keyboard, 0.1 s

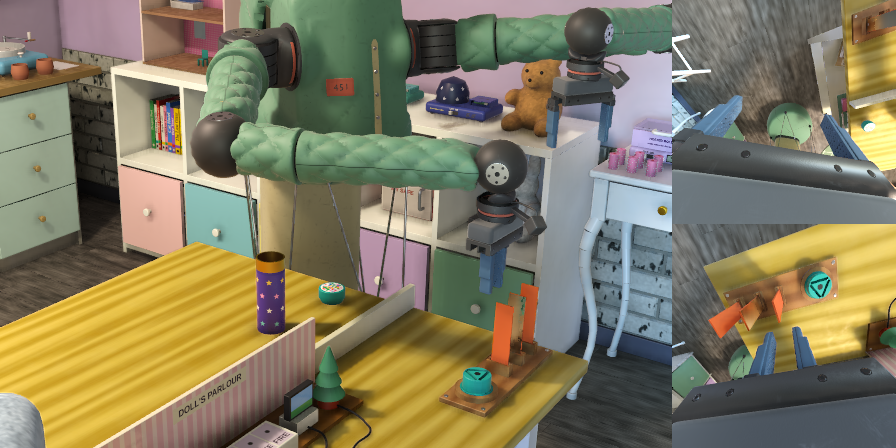R 272 699 1548, 0 100 1, -61 1 -79, 24. L 478 536 1877, 0 100 0, -92 0 -39, 110. Base. Camera 873, 0 36 93, 100 -1 0

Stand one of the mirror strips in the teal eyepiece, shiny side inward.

R> d7 f2 s4 q1
